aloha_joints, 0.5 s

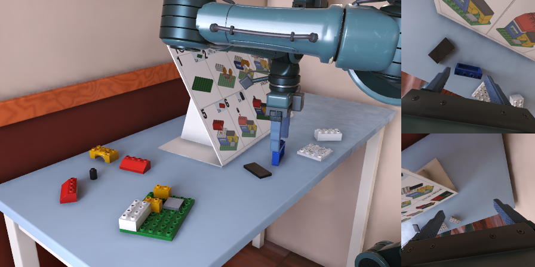R joints 100 38 -82 76 -85 105 -141, 539 -238 245, -1 1 -100, 0 -100 -1, 110. L joints 95 34 -108 122 85 -75 114, 348 99 55, 0 0 -100, 45 -90 0, 78. Torso joints 292. Base. Camera -191 785 414, 71 -59 -37, -64 -77 0
[1.656, 0.595, -1.888, 2.126, 1.490, -1.305, 1.992, 0.71, 1.739, 0.664, -1.433, 1.321, -1.488, 1.839, -2.463, 1.00, 0.292, 0.000, 0.000, 0.000]

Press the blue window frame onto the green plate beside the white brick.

[1.622, 0.586, -1.916, 2.111, 1.442, -1.277, 1.997, 0.71, 1.737, 0.664, -1.434, 1.322, -1.488, 1.836, -2.463, 1.00, 0.294, 0.000, 0.000, 0.000]
